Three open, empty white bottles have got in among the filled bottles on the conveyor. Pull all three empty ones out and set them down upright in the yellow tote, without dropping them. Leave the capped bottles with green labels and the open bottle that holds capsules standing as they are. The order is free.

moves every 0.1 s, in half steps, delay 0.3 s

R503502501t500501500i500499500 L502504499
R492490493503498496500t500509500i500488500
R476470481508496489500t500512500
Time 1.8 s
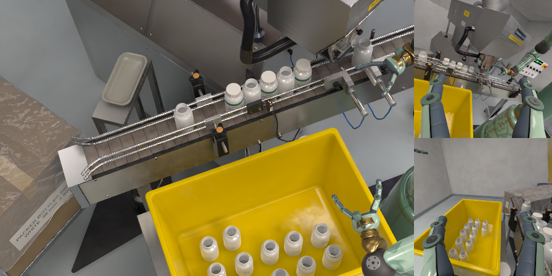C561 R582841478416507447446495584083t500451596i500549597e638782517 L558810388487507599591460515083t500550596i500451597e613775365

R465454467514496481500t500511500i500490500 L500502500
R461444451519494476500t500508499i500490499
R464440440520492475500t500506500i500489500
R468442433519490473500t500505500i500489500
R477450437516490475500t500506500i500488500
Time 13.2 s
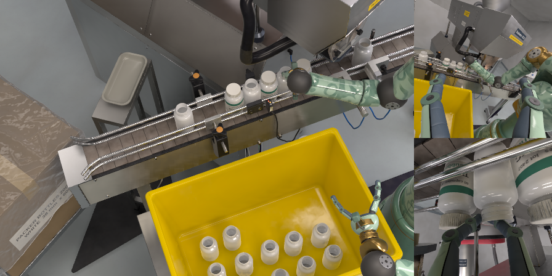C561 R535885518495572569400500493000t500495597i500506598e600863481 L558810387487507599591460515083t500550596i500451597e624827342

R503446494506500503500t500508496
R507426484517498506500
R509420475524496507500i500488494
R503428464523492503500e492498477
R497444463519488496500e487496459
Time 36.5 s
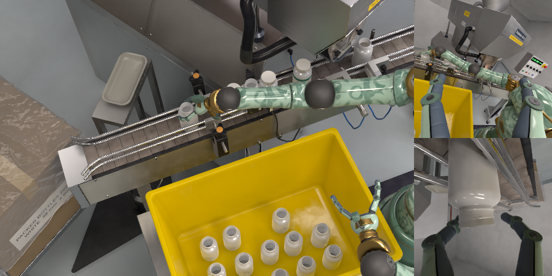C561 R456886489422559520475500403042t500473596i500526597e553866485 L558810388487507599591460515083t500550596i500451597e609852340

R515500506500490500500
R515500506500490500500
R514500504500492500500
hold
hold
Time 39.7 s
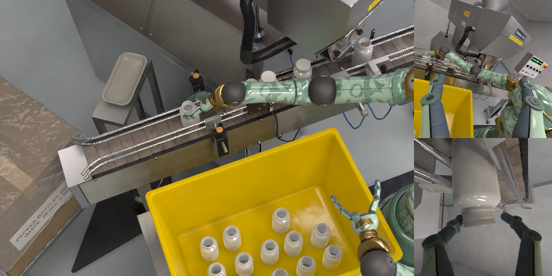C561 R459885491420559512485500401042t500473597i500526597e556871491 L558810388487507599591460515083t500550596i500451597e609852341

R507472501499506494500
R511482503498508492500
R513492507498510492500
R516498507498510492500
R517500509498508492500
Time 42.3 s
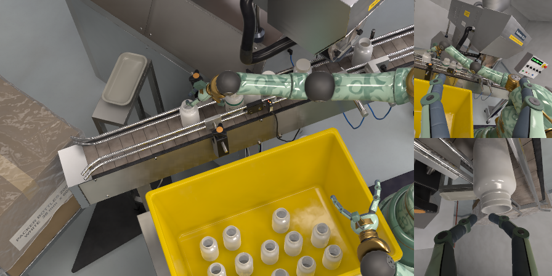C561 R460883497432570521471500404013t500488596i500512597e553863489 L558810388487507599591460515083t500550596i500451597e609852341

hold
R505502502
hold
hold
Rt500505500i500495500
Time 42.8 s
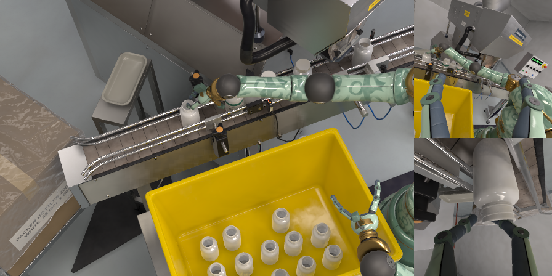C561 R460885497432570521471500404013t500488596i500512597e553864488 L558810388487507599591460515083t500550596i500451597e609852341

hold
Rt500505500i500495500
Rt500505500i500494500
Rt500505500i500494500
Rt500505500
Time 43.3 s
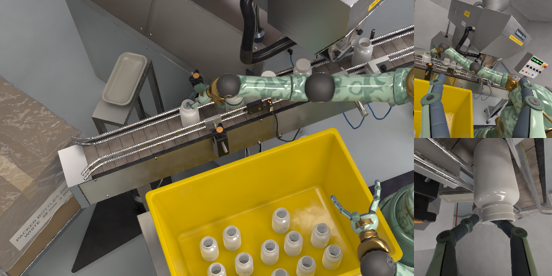C561 R460885497432570521471500404005t500492596i500508597e553864489 L558810388487507599591460515083t500550596i500451597e609852341

Rt500503498i500493496
Rt500507495i500487492
R504498500t500508495i500486492
R505478497t500509495
R507454496504500503500t500509496i500488494
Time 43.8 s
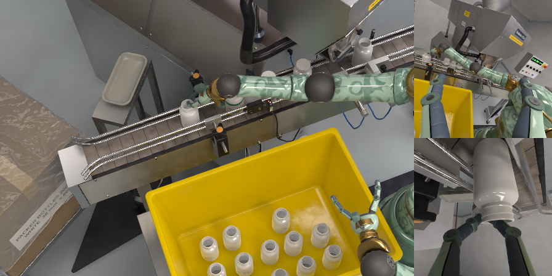C561 R460885497432570521471500404000t500495597i500505597e553864489 L558810387487507599591460515083t500550596i500451597e609852341

R510438492511500503500
R512434484515500506500
R513440470514504508500
R515448457509506509500
R517454440500510509500
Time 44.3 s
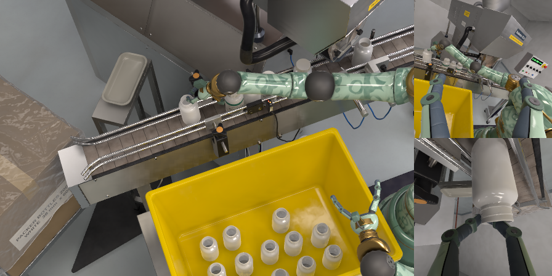C561 R461874495431568524471505404000t500495596i500505597e553861489 L558810388487507599591460515083t500550596i500451597e609852341

R518460426493512508500
R519468428489512509500
R517478440489510509500
R511490466493506504500
R506498490
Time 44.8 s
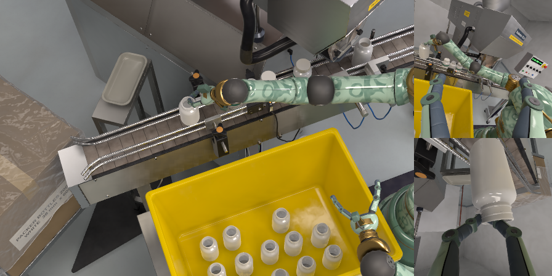C561 R464861480428562531463504407000t500496596i500505597e552861482 L558810387487507599591460515083t500550596i500451597e609852341

hold
hold
hold
hold
R504502503
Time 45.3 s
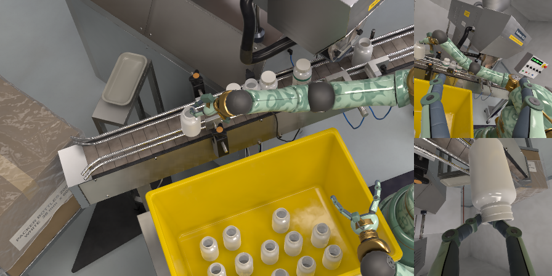C561 R466859474428561532459499409000t500496596i500505597e551861479 L558810387487507599591460515083t500550596i500451597e609852340

hold
hold
hold
R504502495
R507504480
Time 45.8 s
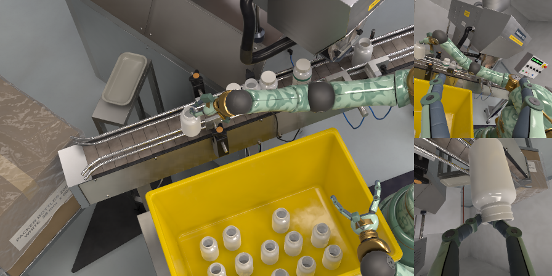C561 R466859474428561532459499409000t500496596i500505597e551861479 L558810387487507599591460515083t500550596i500451597e609852340

R512506459499500498500e497482486
R519514439498500497500e496482484
R526526424498498497500e496488480
R535540407498498497500e498494476
R546558401497498495500e500500475
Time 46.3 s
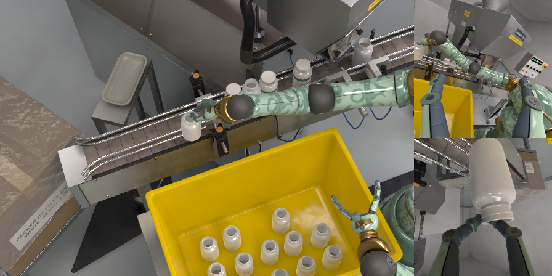C561 R467860467428562531459499409000t500496596i500505597e551860478 L558810387487507599591460515083t500550596i500451597e609852340

R557578402499498494500e502506478
R569594411499500494500e503512485
R577606429497502495500e502516492
R580608451497504495500e503516498
R576602472497506495500e503514501
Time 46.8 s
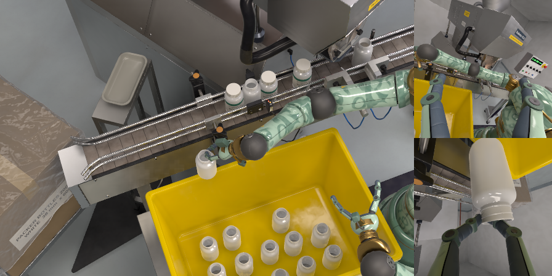C561 R479875441431566529461500408000t500496596i500505597e552862474 L558810387487507599591460515083t500550596i500451597e609852340

R567588485497506495500e501510502
R553568496498506497500e501506502
R535544501499504498500e502502503
R518520504
hold
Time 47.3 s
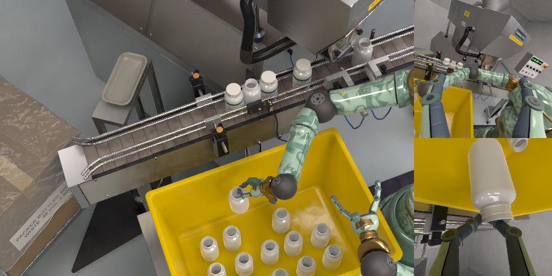C561 R498902431435570531457500410000t500496596i500505597e552867475 L558810387487507599591460515083t500550596i500451597e609852341

R501500502499500498500
hold
R501500502500500500500
R505518504
R510544510
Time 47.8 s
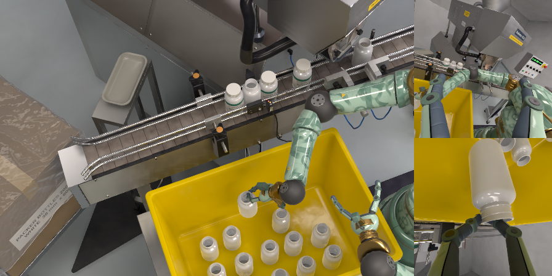C561 R502906431437571531455500410000t500496596i500505597e553867476 L558810387487507599591460515083t500550596i500451597e609852340

R514568513
R514584513
R510592510
R508594507
R507594505
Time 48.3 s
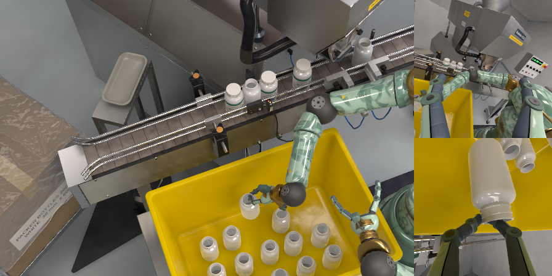C561 R503917433437571532455500410000t500496596i500505597e555874476 L558810387487507599591460515083t500550596i500451597e609852340

R506594506
R503584505
R502570503
R503550501
R503532501
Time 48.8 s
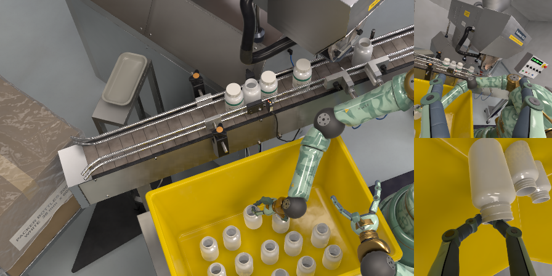C561 R505943434437570532455500410000t500496596i500505597e562885468 L558810387487507599591460515083t500550596i500451597e609852341

R501518502
hold
hold
hold
hold
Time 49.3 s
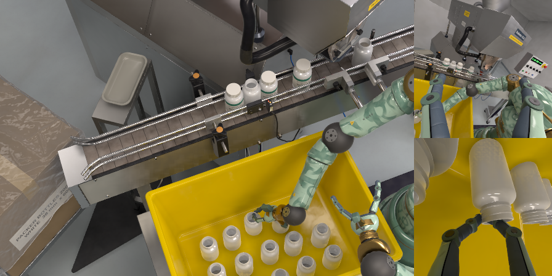C561 R505953434436570532456500410000t500496596i500505597e565889463 L558810387487507599591460515083t500550596i500451597e609852341

hold
R498502501
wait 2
Rt500507497
Rt500504498i500494497
Rt500499500i500501500
Rt500498500i500502500
Rt500496500i500504500
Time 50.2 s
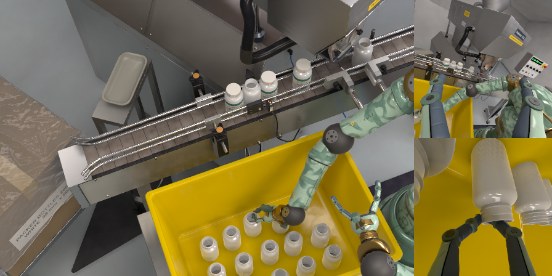C561 R505953434437571532455500410000t500495596i500505597e565889462 L558810387487507599591460515083t500550596i500451597e609852341

Rt500494500i500506500
hold
Ri500503500
hold
R502484499
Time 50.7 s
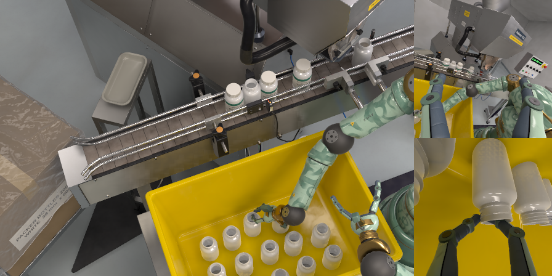C561 R505953434437571532456500410009t500490596i500510597e565889462 L558810387487507599591460515083t500550596i500451597e609852341

R506458494e475474525
R505440484500502500500e472466516
R499434469502508499500
R494436456504514495500
R490440453505520493500
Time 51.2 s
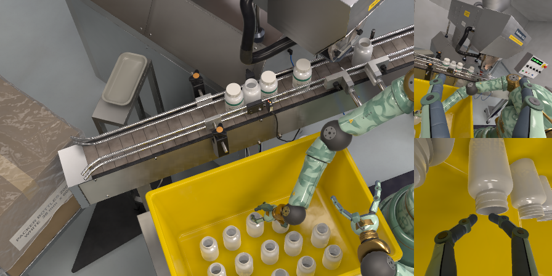C561 R505946433437571532455500411012t500488596i500512597e562885466 L558810387487507599591460515083t500550596i500451597e609852341

R493460467503516494500
R499484487
hold
hold
hold
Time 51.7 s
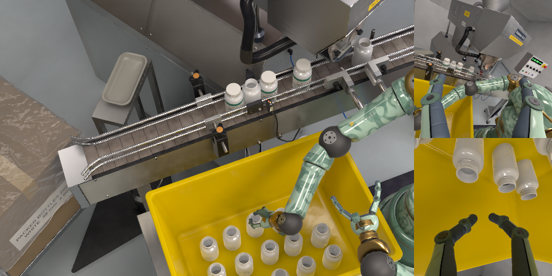C561 R504932423444572542445505417012t500488596i500512597e562879453 L558810387487507599591460515083t500550596i500451597e609852341

hold
hold
R505502504
hold
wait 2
R501500502
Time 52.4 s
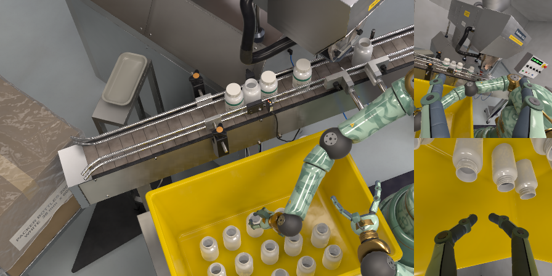C561 R504932423444572541445505417012t500488596i500512597e561879454 L558810387487507599591460515083t500550596i500451597e609852340

R499494498
R495484491497498504500
R491474484497496506500e500494496
R488464482496496509500e500496496
R484452479495494512500e498494497
R478436478493496516500e498492497
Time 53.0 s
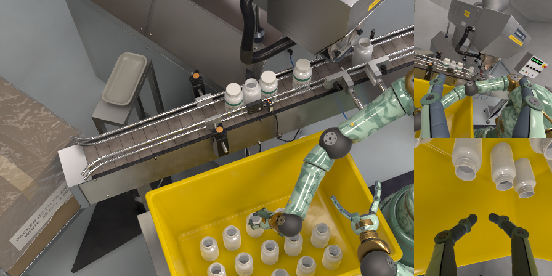C561 R503929421443571540445503416012t500488596i500512597e561878453 L558810387487507599591460515083t500550596i500451597e609852341

R474424482492498518500e499490494
R470412491494500522500e497490495
R468402504493506524500e497490495
R465392519491512525500e496490497
R464386543492518527500e496490497
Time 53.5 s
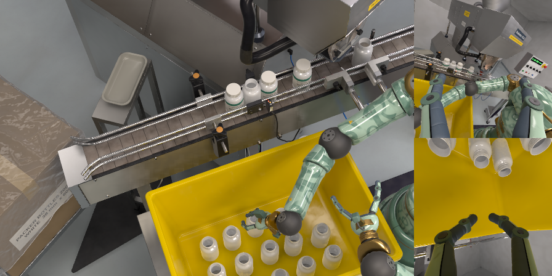C561 R496912415432565534449491415012t500488596i500512597e561877453 L558810387487507599591460515083t500550596i500451597e609852341

R468386566494526526500e497490499
R474392590493534524500e496490500
R483402610494540522500e496492500
R494416625494544515500e497492499
R507434631495546507500e496492497
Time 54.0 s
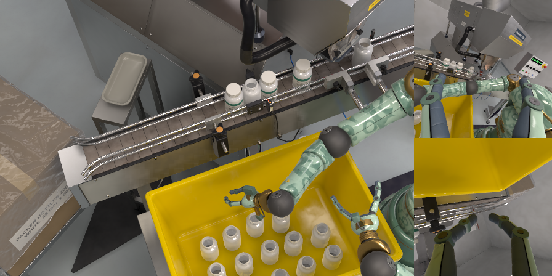C561 R487881426425550543439472426012t500488596i500512597e560876454 L558810387487507599591460515083t500550596i500451597e609852340

R516456628494542501500e499494494
R526478621493538492500e502496492
R534498614493532488500e503498489
R540516604495528482500e506500485
R543530593494526476500e506498485
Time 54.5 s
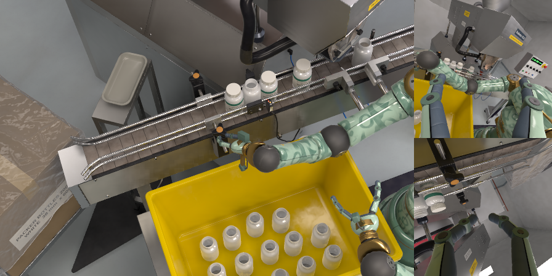C561 R487862460444548567418463457012t500488596i500512597e561877453 L558810387487507599591460515083t500550596i500451597e609852340

R546538582493522474500e504498486
R548542574494520473500e505500488
R548544562495518475500e504500491
R543542549495514478500e503500494
R538536539496512480500e502498495
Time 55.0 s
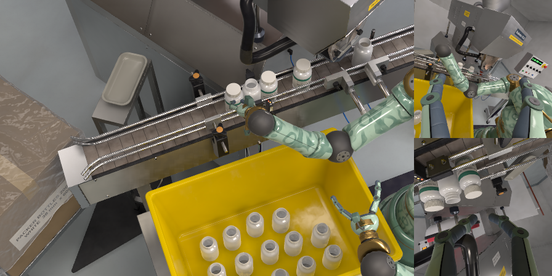C561 R499869486473561575404480481012t500488596i500512597e563879450 L558810387487507599591460515083t500550596i500451597e609852341

R532528528496508484500e500496496
R521518518497506490500e499496498
R512510509e496494500
R505504504
R502502503500500500500
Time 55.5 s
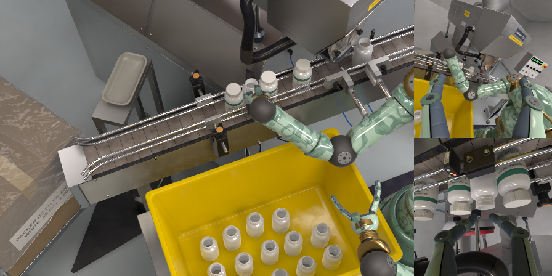C561 R509878497494567574400499493012t500488596i500512597e565881448 L558810387487507599591460515083t500550596i500451597e609852341

hold
hold
R501502522
R501506543
R501518547
R502526540
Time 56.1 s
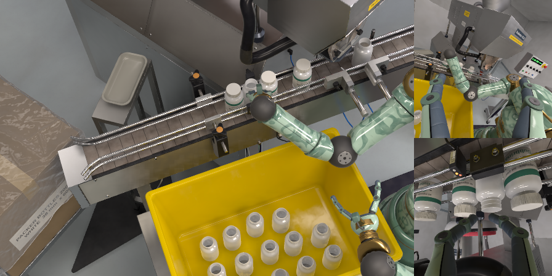C561 R510879498495567574400500494012t500488596i500512597e565881449 L558810387487507599591460515083t500550596i500451597e609852341

R502528529
R502524515
R501514506
hold
R503502501
